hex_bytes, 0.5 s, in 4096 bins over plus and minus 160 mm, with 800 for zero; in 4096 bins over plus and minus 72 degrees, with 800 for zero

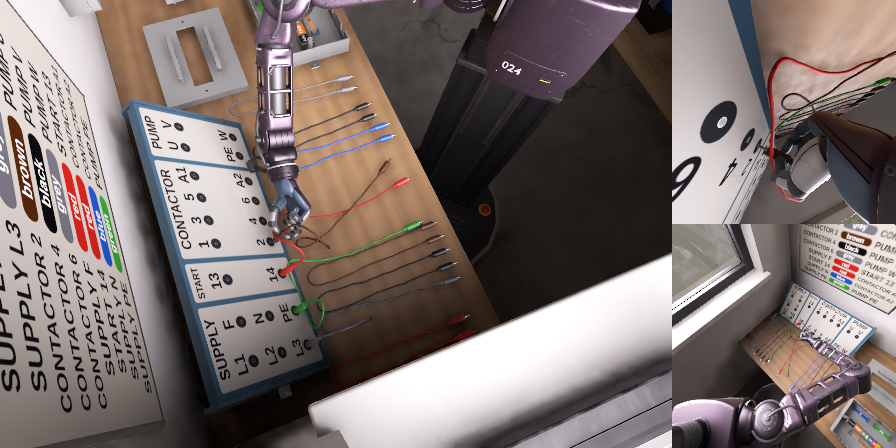R -75 876 287, -29 -2 -96, 74 63 -24, 1, tips 15 29 92, 15 49 92, 5 37 53, -9 36 47, -18 35 43. Base. Camera 958, 4 94 34, 100 -4 0

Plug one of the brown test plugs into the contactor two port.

7D280980B7FB7F180CFFF800800800800800800800800800800800800800800800800800800
